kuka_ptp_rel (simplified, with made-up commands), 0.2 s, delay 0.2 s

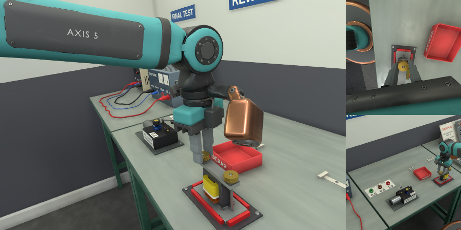R joints 16 -19 124 0 75 70, 439 -105 99, 0 0 -100, 100 7 0, 27. Camera 129 -408 357, 58 74 -34, 75 -65 -12

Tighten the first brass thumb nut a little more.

PTP_REL {A1 -0.02, A2 -0.04, A3 0.03, A4 -0.06, A5 -0.07, A6 5.68}
GRIP(0.4)
